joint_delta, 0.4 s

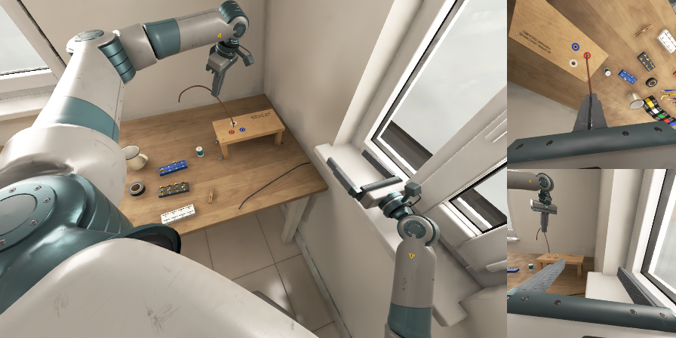R joints 12 7 -15 111 -121 47 -36, 644 18 999, 61 79 -7, 78 -62 -8, 128. L joints 88 56 -85 84 -110 105 -58, 641 545 1058, -4 37 -93, -99 -13 0, 4. Torso joints 772. Camera 119 43 1490, 52 33 -79, 54 -84 0

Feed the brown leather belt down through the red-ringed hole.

L500500500499500499500498
